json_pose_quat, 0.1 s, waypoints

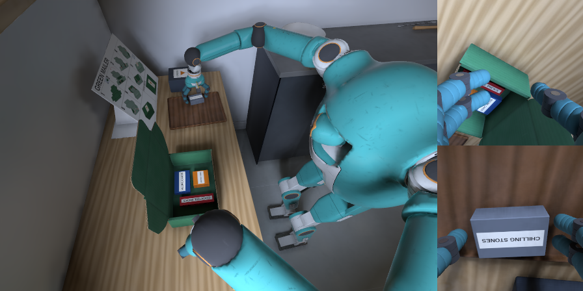R 534 -473 831, 3 -14 -99, 98 19 0, 85, tips 0 -52 146, 12 50 147, -12 50 147. L 558 220 979, 14 -26 -96, 86 51 -1, 40, tips 0 29 146, 12 -28 147, -12 -28 147. Base. Camera 532 352 1508, -8 -60 -80, -99 14 0
{"right": {"position": [0.534, -0.473, 0.831], "rotation": [0.054, 0.633, 0.771, -0.044], "gripper": 0.085, "thumb": [0.000, -0.052, 0.146], "index": [0.012, 0.050, 0.147], "middle": [-0.012, 0.050, 0.147]}, "left": {"position": [0.558, 0.220, 0.979], "rotation": [0.124, 0.489, 0.860, -0.079], "gripper": 0.040, "thumb": [0.000, 0.029, 0.146], "index": [0.012, -0.028, 0.147], "middle": [-0.012, -0.028, 0.147]}, "base": [0.000, 0.000, 0.000]}

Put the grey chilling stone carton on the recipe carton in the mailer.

{"right": {"position": [0.534, -0.473, 0.824], "gripper": 0.079, "thumb": [0.000, -0.046, 0.146], "index": [0.012, 0.046, 0.147], "middle": [-0.012, 0.046, 0.147]}, "left": {"position": [0.559, 0.220, 0.979], "rotation": [0.124, 0.486, 0.861, -0.080]}, "base": [-0.001, 0.000, 0.000]}
